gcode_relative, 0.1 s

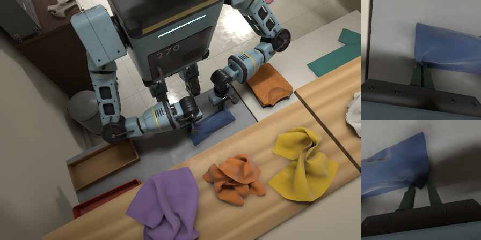R 267 -66 22, 0 -1 -100, 0 -100 1, 29. L 259 121 14, 20 0 -98, -1 -100 0, 3. Base. Camera 610 -234 1045, -35 13 -93, 47 88 -6

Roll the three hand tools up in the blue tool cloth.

T1 G91 G1 X0.0 Y0.0 Z-1.8
T2 G91 G1 X0.0 Y0.0 Z0.0 A0.0 B0.0 C0.0 S3.9
